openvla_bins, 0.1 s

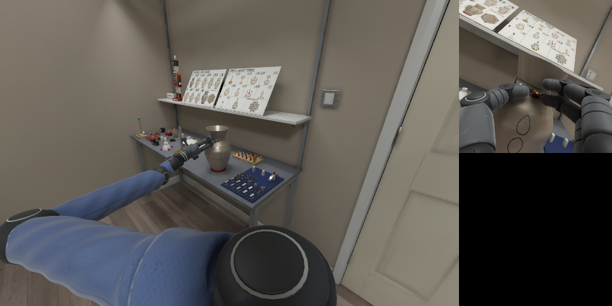R -113 -82 1022, 66 -52 54, 60 -7 -80, 21, tips 0 -23 159, 15 20 160, -15 21 160. Base. Head -72 22. Camera 1284, 0 -92 -38

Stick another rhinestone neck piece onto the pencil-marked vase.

128 127 129 128 128 128 35 128 128 128 128 128 128 128 128 128 128 128 128 128 128
